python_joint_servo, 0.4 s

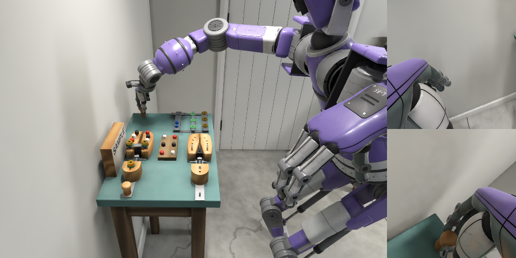R joints 125 30 -123 62 -111 71 -73, 667 -321 45, 1 0 -100, 42 -91 0, 20, tips 15 30 124, 24 65 125, 5 64 125, -10 41 60. L joints 130 119 -53 128 102 -93 21, 269 441 332, -1 0 -100, -98 -18 0, 96, tips 15 12 123, 21 -106 124, 4 -106 125, -13 -107 122. Torso joints 365. Base. Camera 438 709 573, 1 -85 -52, -100 -1 0
right.servo_j([2.186, 0.530, -2.139, 1.090, -1.932, 1.246, -1.268])
right.gripper.move(0.020)
right.move_thumb(0.015, 0.030, 0.124)
right.move_index(0.024, 0.065, 0.125)
right.move_middle(0.005, 0.064, 0.125)
right.move_ring(-0.010, 0.041, 0.060)
left.servo_j([2.262, 2.084, -0.922, 2.234, 1.782, -1.621, 0.368])
left.gripper.move(0.096)
left.move_thumb(0.015, 0.012, 0.123)
left.move_index(0.021, -0.106, 0.124)
left.move_middle(0.004, -0.106, 0.125)
left.move_ring(-0.013, -0.107, 0.122)
torso.move(0.365)
base.move(0.000, 0.000, 0.000)

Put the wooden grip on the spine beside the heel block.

right.servo_j([2.263, 0.534, -2.136, 1.445, -1.997, 1.348, -1.086])
right.gripper.move(0.005)
right.move_thumb(0.017, 0.051, 0.117)
right.move_index(0.022, 0.054, 0.122)
right.move_middle(0.005, 0.055, 0.122)
right.move_ring(-0.010, 0.042, 0.057)
